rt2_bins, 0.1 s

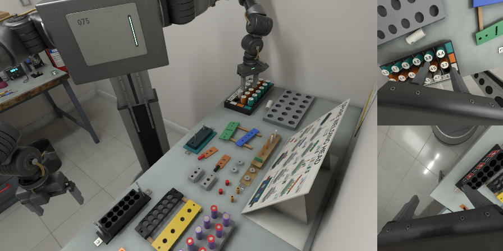R 472 -266 143, 0 0 -100, 0 100 0, 110. L 68 549 131, 0 0 -100, 7 -100 0, 51. Base. Camera 927 92 713, -76 12 -64, 25 96 -12

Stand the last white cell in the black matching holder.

0 128 128 128 128 128 128 0 131 137 123 128 128 141 73 128 128 128
